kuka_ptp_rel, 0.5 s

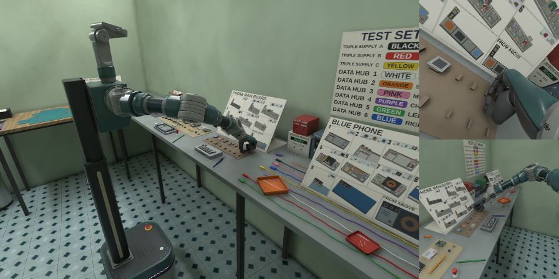R joints 94 64 -123 87 -116 25 -136, 605 -360 -2, 5 4 -100, 100 0 5, 0, tips 17 36 105, 19 55 107, 7 44 68, -10 40 60, -21 40 55. Torso joints 693. Base. Camera -192 -1189 565, 51 76 -39, 82 -58 -5

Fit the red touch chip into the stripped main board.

PTP_REL {A1 2.70, A2 0.83, A3 -0.98, A4 1.49, A5 1.32, A6 1.39, A7 -1.00}
SET_thumb({thumb_x -0.1, thumb_y -0.5, thumb_z 1.1})
SET_middle({middle_x 0.0, middle_y 0.2, middle_z 1.0})
SET_ring({ring_x -0.1, ring_y 1.2, ring_z 1.2})
SET_torso({t1 0.9})
